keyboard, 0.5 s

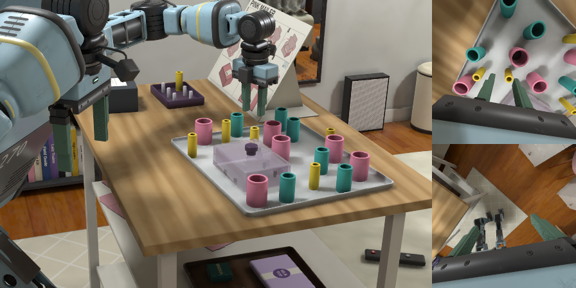R -188 409 960, 0 100 0, -28 0 -96, 110. L 106 590 1650, 1 100 1, 72 0 -69, 38. Base. Camera 698, 1 38 92, 100 -2 0

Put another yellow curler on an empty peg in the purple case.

L> d5 f13 s13
